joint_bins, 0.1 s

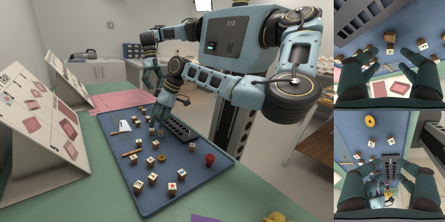R joints 64 78 -76 137 -90 70 56, 334 -180 152, 0 34 -94, -100 0 0, 30, tips 19 -23 131, 19 23 131, -19 23 131, -19 -23 131. L joints 52 29 -77 114 -138 83 140, 421 14 77, 29 -17 -94, 49 87 0, 42, tips 19 29 131, 19 -29 131, -19 -29 131, -19 29 131. Torso joints 727. Base. Camera 671 471 374, -49 -75 -44, -85 52 6

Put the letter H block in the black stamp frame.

128 128 128 128 128 128 128 68 128 128 128 128 128 128 128 128 128 128 128 128 127 128 127 126 127 126 128 96 128 128 128 128 128 128 128 128 128 128 128 128 128 128 128 128
